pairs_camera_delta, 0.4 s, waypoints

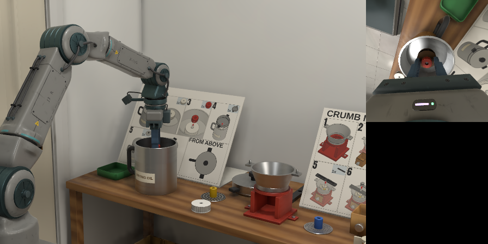R -83 74 1726, 0 97 24, 5 -24 97, 36. Camera 618, 1 -97 -24

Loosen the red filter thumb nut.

position x=+0 y=+0 z=+0 rotation rx=-0.1 ry=+51.3 rz=+12.9
